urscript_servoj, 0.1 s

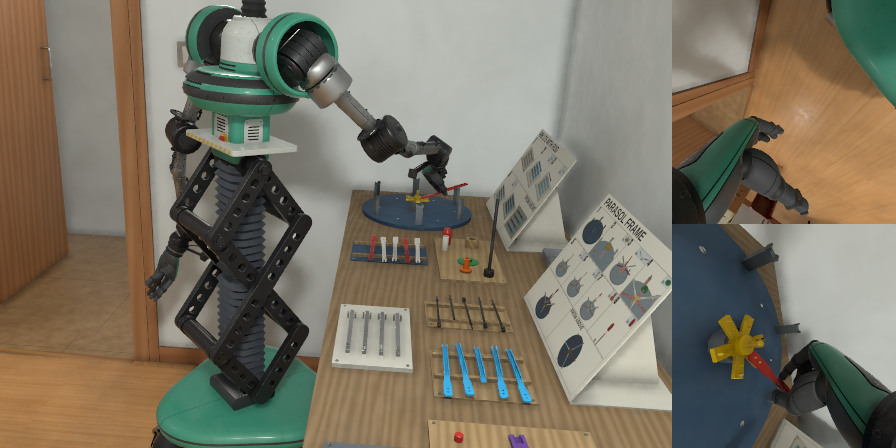R joints 43 18 -46 56 66 -36 -82, 639 -96 826, 55 -10 -83, 19 98 1, 7, tips 15 31 125, 15 62 125, 7 44 69, -10 41 61, -21 40 56. L joints -21 13 -3 31 3 -36 32, -163 356 489, -84 -16 -51, -37 -53 76, 96, tips 15 12 123, 21 -106 124, 4 -106 125, -13 -107 122, -28 -104 102. Torso joints 349. Base. Camera -861 -1580 1426, 56 76 -33, 81 -58 4
servoj([0.7523, 0.3120, -0.7995, 0.9691, 1.1433, -0.6237, -1.4343]) # right
rq_move(235) # right
set_thumb([0.015, 0.031, 0.125]) # right
set_index([0.015, 0.062, 0.125]) # right
set_middle([0.007, 0.044, 0.069]) # right
set_ring([-0.010, 0.041, 0.061]) # right
set_little([-0.021, 0.040, 0.056]) # right
servoj([-0.3667, 0.2269, -0.0601, 0.5497, 0.0571, -0.6265, 0.5556]) # left
rq_move(0) # left
set_thumb([0.015, 0.012, 0.123]) # left
set_index([0.021, -0.106, 0.124]) # left
set_middle([0.004, -0.106, 0.125]) # left
set_ring([-0.013, -0.107, 0.122]) # left
set_little([-0.028, -0.104, 0.102]) # left
set_torso([0.349])
set_base([0.000, 0.000, 0.0000])

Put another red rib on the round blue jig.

rq_move(234) # right
set_index([0.015, 0.063, 0.125]) # right
set_middle([0.006, 0.044, 0.071]) # right
set_ring([-0.010, 0.042, 0.063]) # right
set_little([-0.021, 0.039, 0.059]) # right
set_base([0.000, 0.000, 0.0003])
